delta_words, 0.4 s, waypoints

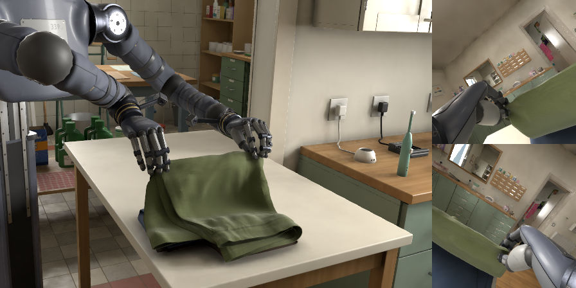R -104 346 989, 34 88 -34, 41 -46 -79, 2, tips 16 41 124, 21 58 126, 4 57 125, -13 51 122, -27 54 109. L 111 344 1102, 33 66 -67, -37 75 55, 0, tips 15 -43 124, 23 -56 127, 4 -59 124, -13 -51 122, -27 -52 110. Base. Camera 502, 1 28 96, 100 -5 0

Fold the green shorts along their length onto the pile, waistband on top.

R left 3 down 21 away 4 tipaway 0 close 2t501515494i500489496m499497498r500500500l500501500 L left 2 down 22 away 6 tipaway 1t502484493i497515494m500501500l500500500 B500500500
